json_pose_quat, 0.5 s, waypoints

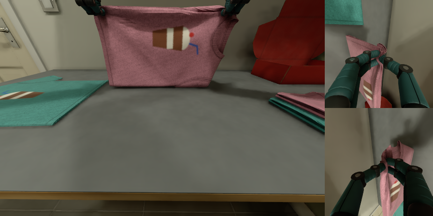R 613 -189 256, 70 -1 -71, -71 1 -70, 0, tips 0 7 141, 12 23 146, -12 23 146. L 602 186 245, 69 -1 -72, 72 -1 69, 0, tips 0 7 145, 12 -6 146, -12 -7 145. Base. Head 0 31. Camera 189 0 162, 85 0 -52, 0 -100 0
{"right": {"position": [0.613, -0.189, 0.256], "rotation": [0.265, -0.648, 0.661, -0.270], "gripper": 0.000, "thumb": [0.000, 0.007, 0.141], "index": [0.012, 0.023, 0.146], "middle": [-0.012, 0.023, 0.146]}, "left": {"position": [0.602, 0.186, 0.245], "rotation": [0.264, 0.661, 0.653, 0.261], "gripper": 0.000, "thumb": [0.000, 0.007, 0.145], "index": [0.012, -0.006, 0.146], "middle": [-0.012, -0.007, 0.145]}, "base": [0.000, 0.000, 0.000], "head": [0.000, 0.549]}

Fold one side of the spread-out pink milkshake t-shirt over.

{"right": {"position": [0.572, -0.189, 0.207], "rotation": [0.227, -0.663, 0.674, -0.234], "thumb": [0.000, 0.023, 0.129], "index": [0.012, 0.007, 0.140], "middle": [-0.012, 0.005, 0.139]}, "left": {"position": [0.558, 0.186, 0.197], "rotation": [0.227, 0.674, 0.667, 0.223], "thumb": [0.000, -0.018, 0.129], "index": [0.012, 0.013, 0.136], "middle": [-0.012, 0.012, 0.136]}, "head": [-0.002, 0.548]}
